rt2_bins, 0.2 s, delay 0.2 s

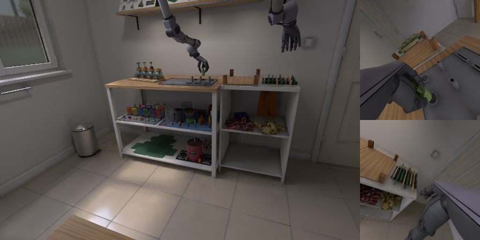R 354 -517 1131, 0 0 -100, 100 0 0, 96, tips 15 -12 123, 26 105 124, 5 106 125, -16 106 122, -40 102 103. L 493 193 950, 0 0 -100, -43 90 0, 24, tips 14 -26 124, 22 -64 126, 5 -66 125, -12 -43 55, -28 -40 51. Base. Camera -955 -887 1206, 66 65 -37, 68 -73 -6

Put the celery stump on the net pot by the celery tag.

0 128 128 128 128 128 128 0 128 128 128 128 128 128 128 128 128 128 128 128 128 128 128 116 158 136 128 128 139 232 128 128 128 128 128 128 128 128 128 128 128 128 128 128 128 128 128 128
